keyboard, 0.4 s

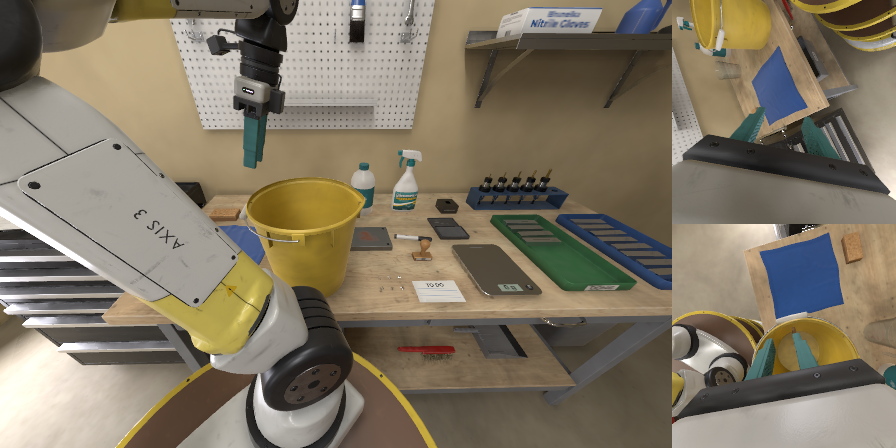R -171 148 467, -27 96 1, 1 0 100, 32. L -598 220 267, 40 72 57, -57 68 -46, 64. Camera 521, 0 56 83, 100 0 0

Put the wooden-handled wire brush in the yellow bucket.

esc
